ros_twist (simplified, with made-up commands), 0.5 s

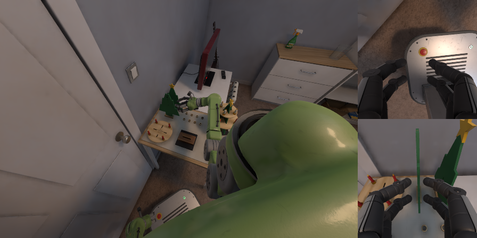R 604 -345 946, 69 54 -48, 61 -79 0, 21, tips 18 -18 146, 18 18 147, -18 19 146, -18 -19 146. L 155 173 480, 5 -8 -100, -11 -99 8, 39, tips 18 28 147, 18 -28 147, -18 -28 147, -18 28 147. Base. Head -31 53. Camera 95 -40 1573, 51 -31 -80, -52 -86 0

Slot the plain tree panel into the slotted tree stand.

right_twist: {linear: {x: 0.016, y: 0.003, z: -0.013}, angular: {x: 0.00, y: -0.01, z: 0.00}}
right_gripper: {position: 0.021}
right_thumb: {thumb_x: 0.000, thumb_y: 0.000, thumb_z: 0.000}
right_index: {index_x: 0.000, index_y: 0.000, index_z: 0.000}
right_middle: {middle_x: 0.000, middle_y: 0.000, middle_z: 0.000}
right_ring: {ring_x: 0.000, ring_y: 0.000, ring_z: 0.000}
left_twist: {linear: {x: 0.001, y: 0.000, z: 0.000}, angular: {x: 0.00, y: 0.00, z: 0.00}}
left_gripper: {position: 0.040}
left_thumb: {thumb_x: 0.000, thumb_y: 0.000, thumb_z: 0.000}
left_index: {index_x: 0.000, index_y: 0.000, index_z: 0.000}
left_middle: {middle_x: 0.000, middle_y: 0.000, middle_z: 0.000}
left_ring: {ring_x: 0.000, ring_y: 0.000, ring_z: 0.000}
cmd_vel: {linear: {x: 0.000, y: 0.000}, angular: {z: 0.000}}
head: {pan: 0.00, tilt: 0.00}
